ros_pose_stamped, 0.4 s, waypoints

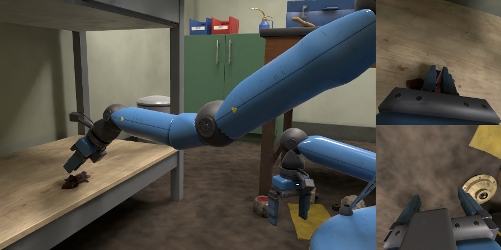R 432 90 157, 0 0 -100, 0 -100 0, 94. L 705 661 288, 47 54 -70, 76 -65 0, 16. Camera -259 666 590, 92 -35 -19, -36 -93 1
right_pose: {position: {x: 0.4318, y: 0.0895, z: 0.1567}, orientation: {x: 1.000, y: 0.000, z: 0.000, w: 0.000}}
right_gripper: {position: 0.0940}
left_pose: {position: {x: 0.7051, y: 0.6610, z: 0.2884}, orientation: {x: -0.836, y: -0.387, z: -0.354, w: 0.162}}
left_gripper: {position: 0.0158}

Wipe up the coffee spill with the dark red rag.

right_pose: {position: {x: 0.4318, y: 0.0894, z: 0.1566}, orientation: {x: 1.000, y: 0.000, z: 0.000, w: 0.000}}
left_pose: {position: {x: 0.7098, y: 0.6645, z: 0.2681}, orientation: {x: -0.833, y: -0.376, z: -0.370, w: 0.167}}
left_gripper: {position: 0.0000}
